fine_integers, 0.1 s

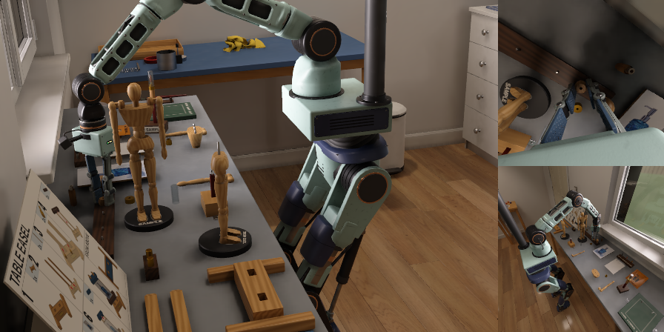R 624 82 40, 0 0 -100, 71 -70 0, 26. Base. Camera 561 1679 723, -18 -91 -37, -98 21 -5
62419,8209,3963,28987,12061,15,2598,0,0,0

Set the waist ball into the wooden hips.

62481,8257,5747,28986,12065,28,1868,3,-7,0
